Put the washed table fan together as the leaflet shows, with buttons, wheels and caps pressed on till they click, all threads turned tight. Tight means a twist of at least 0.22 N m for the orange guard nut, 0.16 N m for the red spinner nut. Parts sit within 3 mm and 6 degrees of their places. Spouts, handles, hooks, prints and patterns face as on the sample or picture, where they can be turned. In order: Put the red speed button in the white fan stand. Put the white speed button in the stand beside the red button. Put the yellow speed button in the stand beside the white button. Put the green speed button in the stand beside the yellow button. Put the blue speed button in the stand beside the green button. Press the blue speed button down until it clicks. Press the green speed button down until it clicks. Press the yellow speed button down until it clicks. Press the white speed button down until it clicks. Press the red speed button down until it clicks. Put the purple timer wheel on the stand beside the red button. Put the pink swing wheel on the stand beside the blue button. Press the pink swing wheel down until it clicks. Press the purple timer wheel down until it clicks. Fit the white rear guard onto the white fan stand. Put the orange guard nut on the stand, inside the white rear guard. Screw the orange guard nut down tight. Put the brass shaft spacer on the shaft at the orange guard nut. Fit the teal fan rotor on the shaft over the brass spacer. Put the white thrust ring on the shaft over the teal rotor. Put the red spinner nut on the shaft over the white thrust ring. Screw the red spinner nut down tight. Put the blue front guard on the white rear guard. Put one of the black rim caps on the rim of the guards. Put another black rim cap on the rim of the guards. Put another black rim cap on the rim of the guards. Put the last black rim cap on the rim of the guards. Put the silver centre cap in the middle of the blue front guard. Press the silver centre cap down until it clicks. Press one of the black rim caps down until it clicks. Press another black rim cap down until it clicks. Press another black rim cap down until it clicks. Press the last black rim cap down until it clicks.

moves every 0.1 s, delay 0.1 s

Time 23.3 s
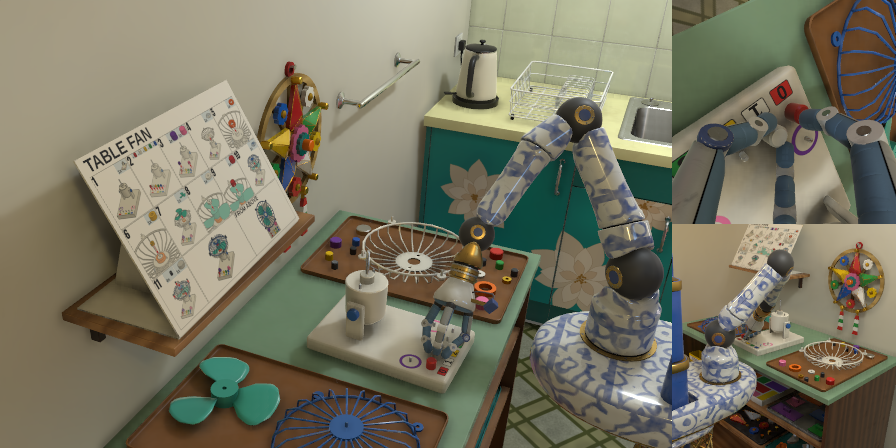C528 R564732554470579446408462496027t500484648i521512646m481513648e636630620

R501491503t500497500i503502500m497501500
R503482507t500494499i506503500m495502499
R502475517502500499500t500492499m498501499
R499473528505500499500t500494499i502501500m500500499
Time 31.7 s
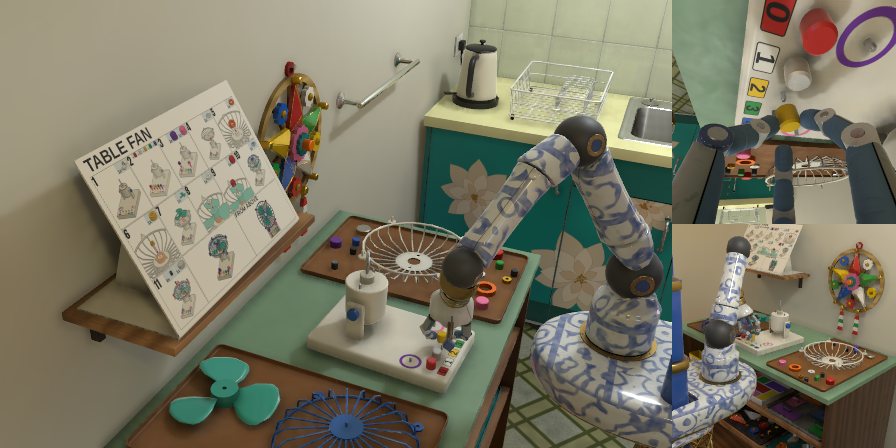C528 R568727563499589546422471556026t500487646i520513649m478513647e622623571

R503503498500500509500
R503503498501500509500
R503505499501500507500
R502506499500500505500
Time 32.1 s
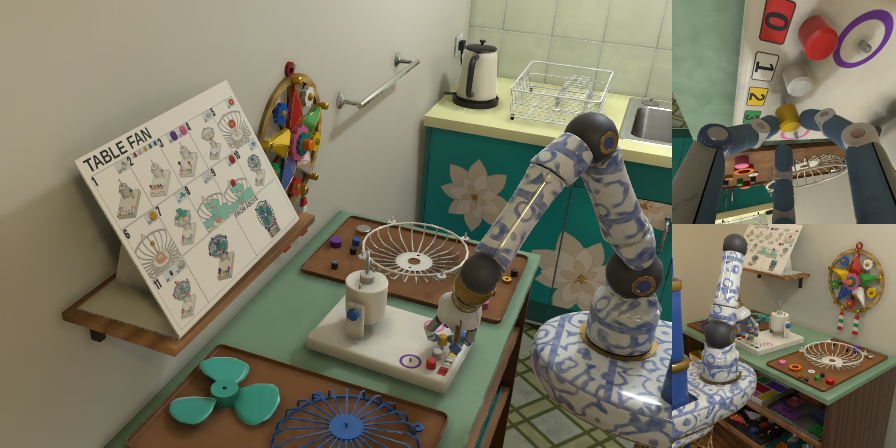C528 R569729563488588546427461555026t500487646i520513649m478513647e626621569

R501507500
R500508500
hold
R500501500
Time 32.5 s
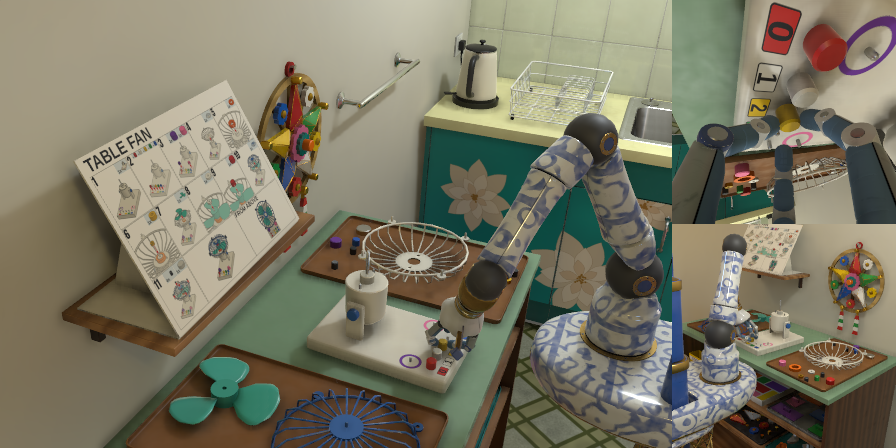C528 R569732563485588546428459556026t500487646i520513649m478513647e626621568

hold
hold
Rt500499501i498497499
Rt500499500i499499500
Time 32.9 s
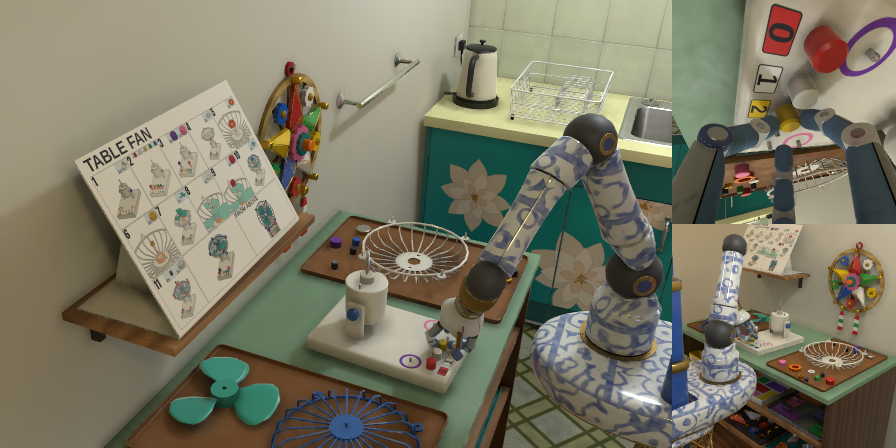C528 R569732563485588546428459556026t500487646i520513649m478513647e626621568

Ri501500500
Rt500500499i501501500m499501500
Rt500499500i502501500m498501500
Rt500498500i502501500m497502500
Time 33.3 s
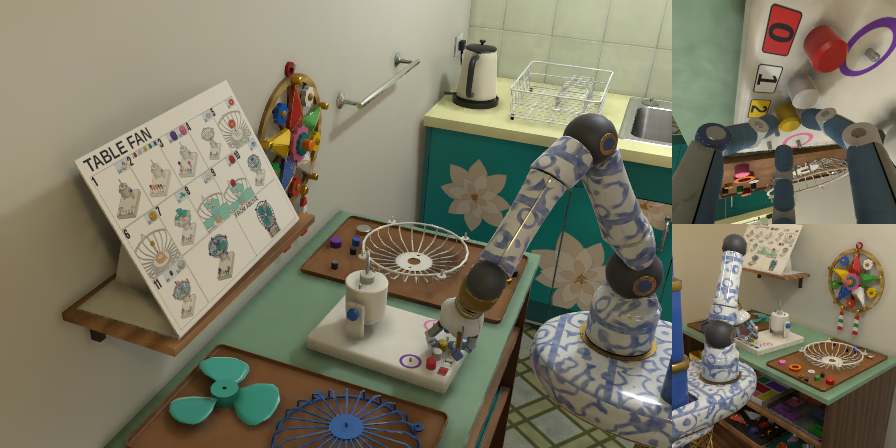C528 R569732563485588546428459556028t500486646i521514649m477513647e626621568

Rt500493500i504502499m494503500
Rt500488500i504502498m494504500
Ri502500498m496502500
Rm500501500
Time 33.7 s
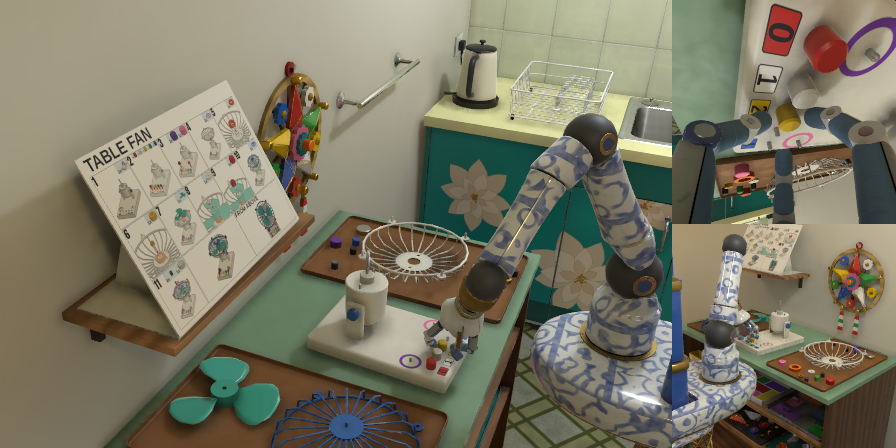C528 R569732563485588546428459556041t500476646i525516648m472516647e626621568

Rt500497500i500499499m502499500
Rm504498500
R500499500m504498500
R500494499i500499500m503498500
R501489497
